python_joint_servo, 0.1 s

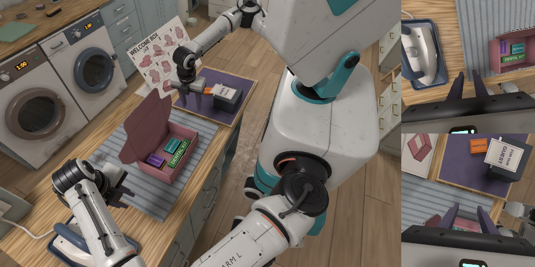R joints 107 27 -109 97 -79 84 -27, 465 -138 127, 1 -14 -99, -100 -6 0, 56. L joints 93 63 -88 91 102 -89 25, 479 327 142, -1 -21 -98, -7 -98 21, 26. Torso joints 369. Base. Camera 159 460 791, 25 -56 -79, -92 -38 -2
right.servo_j([1.874, 0.464, -1.909, 1.691, -1.387, 1.471, -0.472])
right.gripper.move(0.056)
left.servo_j([1.619, 1.094, -1.541, 1.596, 1.782, -1.552, 0.441])
left.gripper.move(0.026)
torso.move(0.369)
base.move(0.000, 0.000, 0.000)

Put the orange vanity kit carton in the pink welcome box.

right.servo_j([1.884, 0.537, -1.925, 1.705, -1.379, 1.480, -0.376])
right.gripper.move(0.060)
left.servo_j([1.618, 1.094, -1.542, 1.596, 1.781, -1.551, 0.442])
